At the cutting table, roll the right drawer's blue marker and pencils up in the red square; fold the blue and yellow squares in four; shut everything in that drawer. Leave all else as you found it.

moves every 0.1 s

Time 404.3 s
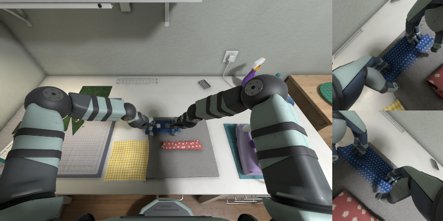C552 R509666342479595477496522597042t512512604i518567605m503567605r490568602e556558306 L479666343520595477495478403042t513488604i518433605m503434605r489432602e424566305 E500552

R501498500m500501500r499500500 L500496500t500499500i500501500m500499500r500500501
R501495500t500501500i500499500m500499500r500499500 L500494499m500501500r500502500
R500493499t500502500i500498500m500498500 L500492498t500498500m500502500r500502500
R500491498i500499500m500499500r500495500 L500491496t500498500i500501500m500501500r500504500
R500490497500499499500t500507500i500496500m500498500r500493500 L500492493t500493499i500504499m500502499r500506500
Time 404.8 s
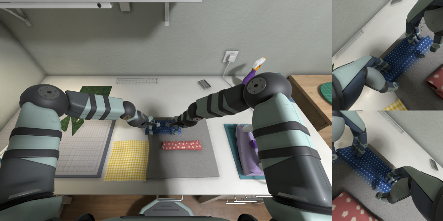C552 R509664342479595477496523597040t513513604i518565605m503566605r489567602e556556304 L479663342520595477495478403040t513487604i517434605m503434606r489433602e423563303 E500552

R500493497499499499500t500502500i500497500m500497500r500498500 L500494491499500500500t500498500i500503500m500503500r500503500
R500498497498500500500t500502500i500499500m500498500r500497500 L500496491t500498500i500501500m500502500r500503500
R500501498498500501500t500507499i500496500m500496500r500499500 L500499491498500500500t500493499i500504500m500503500
R500502498497499500500t500502500i500498500 L500502492497501500500t500498500i500502500r500502500
R501504498t500503500i500498500m500498500 L501504494497501500500i500501500m500501500
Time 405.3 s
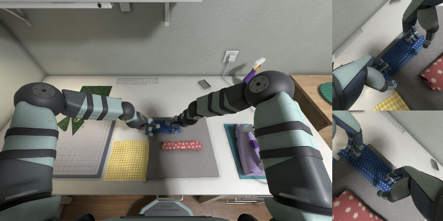C552 R509663341480594473495526596029t513520604i518561605m503562605r489562602e556555304 L479662338520594474494475403029t513480604i517439605m504437605r489438602e422562303 E500552

R501505498t500498500m500499500 L500506497497500500500t500496500i500503500m500503500
R500506498499500500500 L500507499t500501500i500499500m499500500
R500507499 L500507501t501494499i500503500m500502500
R500506499 L501505502t500503500i500499500
R501504499 L500504502
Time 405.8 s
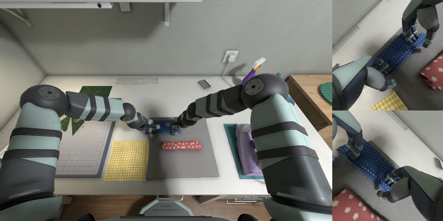C552 R509666340480594472494528596030t512518604i518561605m504561605r489562602e556558305 L479665338520594471494472404025t513478604i517440605m503439605r489439602e424564304 E500552

hold
L500500500
Lr500499500
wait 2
R500501498m500501500 L501500499
L501501498
hold
R500502498m499502500 Lm500499500
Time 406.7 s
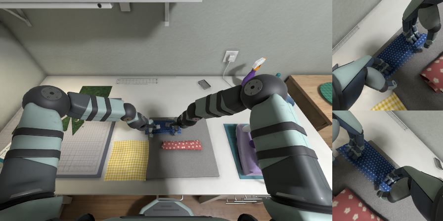C552 R509666341480594472494527596030t512518604i518561605m504560605r489561602e555558305 L479666339520594472494472404029t513482604i517439605m504440605r489439602e424565304 E500552

Lr500499501
Rm499502501
Rm500502501r501501501
hold
Rm500502501 L501502499r501498501
Rr500502501
hold
L500501498r500497501
Rm500502501
Rr499503501 Lm500499501
Rm500503502 Lr499497501
R500500498 L501499498
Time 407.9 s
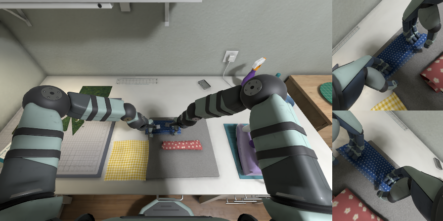C552 R509666341481594472494527596030t512518604i518561605m503560605r490561602e555558305 L479666339520594472494473404030t513482604i517439605m504440605r490439602e424565304 E500552

R500497498 L501496498500501500500
R500494499500500501500 L500494500r499497500
R500492499r500501500 L500492501r500499499
R500491500m500499499r500499499 L500491502501500500500r500501499
R501491503501501501500r500498499 L500491505502500500500r500502500
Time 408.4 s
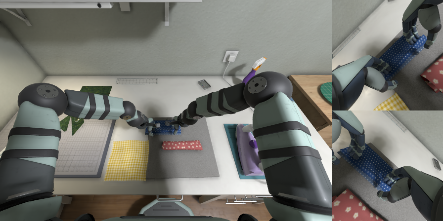C552 R509663341480594472494527596031t513518604i518561605m503562606r489562602e556556304 L479662339520594473494473404030t513482604i517439605m504439606r489437602e424563303 E500552

R501493507m500498498 L500493509r500502500
R500494510502500500500m500499499 L501495512501499500500
R500495511 L501496514502499500500
R500497511502500500500 L500497514
R500499512 L500499513502500500500
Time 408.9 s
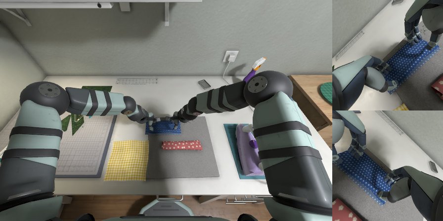C552 R509661347479595475495524597030t513518604i518561605m503561605r489561602e556555304 L479660347520595475495476403030t513482604i517439605m504439606r489439602e425562304 E500552

R500500512502501500500 L500500513
R501501511502501500500 L500501514502500500500
R501502511 L501501514502500500500
R500504508502500500500 L501503510502500500500
R500505503 L501504505
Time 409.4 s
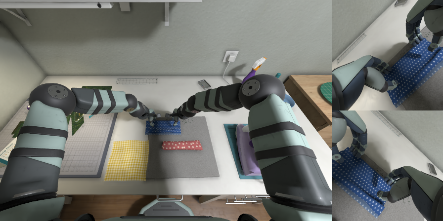C552 R509662353479595478496522598030t513518604i518561605m503561605r489561602e554558305 L479661353520596478495479402030t513482604i517439605m504439606r489439602e428564305 E500552

R500507500 L500507501501499500500
R500508499 L500508500
R500508499 L500508500
R501507499 L500507499
L500505498
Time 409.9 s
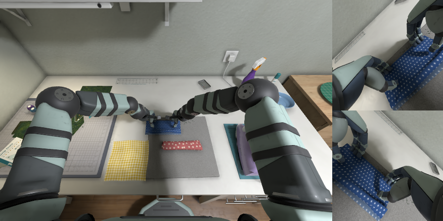C552 R509667353479595479495521598030t513518604i518561605m503561605r489561602e553562306 L479666354520596479495479402030t513482604i517439605m504439606r489439602e429567305 E500552

hold
R500500498
Lm500500499
hold
R500501498 L500501499
R500502498r501501500 L501501499
Rm500500501 L501502498
R500502498
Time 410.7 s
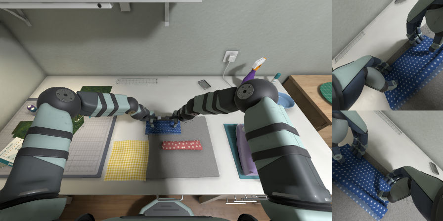C552 R509667353479596479496520598030t513518604i518561605m503560605r490561602e553562306 L479666355520596479495480402030t513482604i517439605m504440605r489440602e429568306 E500552

Rr500501501 Lm500500501
R500503498
L501502498
Rm500501501 Lr501499501
Rm500502501r499502501
hold
Lm500498500r500498501
R500502497 L500497497
R500500497 L499488498t500501500i500499500
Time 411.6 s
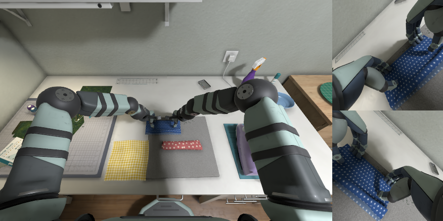C552 R509667354479596479496520598030t513518604i518561605m503560605r490560602e553562306 L479666354520596479495480402030t513482604i517439605m504439605r490439603e429567306 E500552

R500497498m500502501r499502501 L498484499501503499500t500499500i500501500m500501500r500502500
R501494498 L498486499503507499500t501493499i500503500m500503500r500506499
R501491498 L496491498504511500500t500499500i500499500m499500500r500502499
R501489499m500500499r501500499 L496493498505513500500t500495500i500502500m500501500r500504499
R502490499501500500500m500499499r501499499 L496493497506514500500t500503501i500500501r500497500
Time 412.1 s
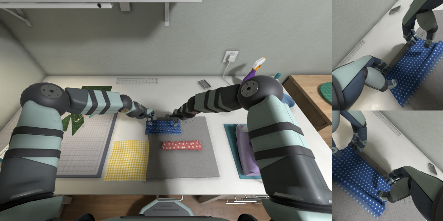C552 R509663353479595479496521598030t513518604i518561605m503561606r489562603e554559305 L478660354517597482479486403025t513478604i517440605m503440605r490442602e425563304 E500552

R502491498502501499500 L496494497506515500500i500499500m501500500r500498500
R503492498503501499500 L497495497506515500500t500501500i500501500m500501500
R504493497503500499500 L496497496506515500500t500501500i500501500
R506493497503500498500 L497497496506515500500i500501500
R507493496503501498500 L497497496506514500500
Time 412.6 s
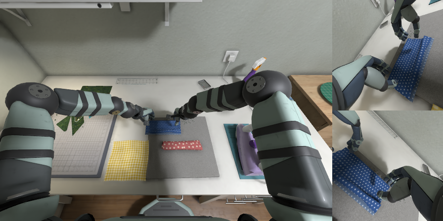C552 R511659352482597484497516599030t513518604i518561605m503561605r490561602e555555304 L476658353512599489453496412027t513480604i517441605m503441605r490440602e420561302 E500552

R508493496503501499500 L497497496506514500500
R509494496503501499500 L496498496506515500500
R509495495503501498500 L497498497506515500500r500501500
R509495495504501498500 L497499497506515500500
R508494495504500498500 L496499497505514498500e491507497
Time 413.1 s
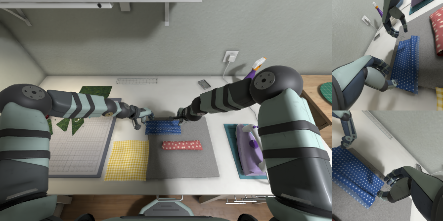C552 R516657350484598490499510600030t513518604i518561605m503561605r490561602e557551303 L474657352511599496431505428027t513480604i517441605m503441605r490441602e416561300 E500552

R508495495503500499500 L496500497505514497500
R509495495503501499500 L496500497505514495500t500497500i500502500
R509496496503501498500 L496500497504514495500t500493499i500504500m500502500
R508497496503500498500 L496501497504515495500t500498500i500501500m500501500
R508497496503500499500 L497501497504515494500t500501500
